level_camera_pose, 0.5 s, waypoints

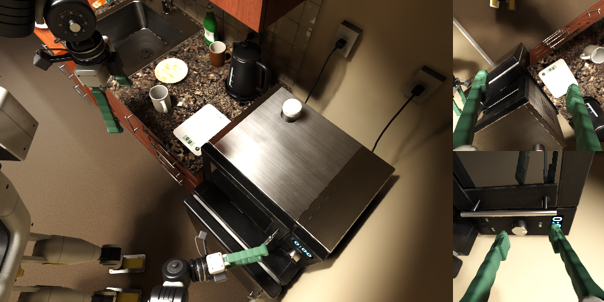R 106 866 95, 96 14 25, 11 -98 13, 64. L -254 533 399, 0 100 0, 0 0 100, 124. Camera 1912, 1 89 46, 100 -1 0
R527716274596514525511402513064 L437633350500600500500500600124

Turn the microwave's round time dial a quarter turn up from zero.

R537727270599496513495400505064
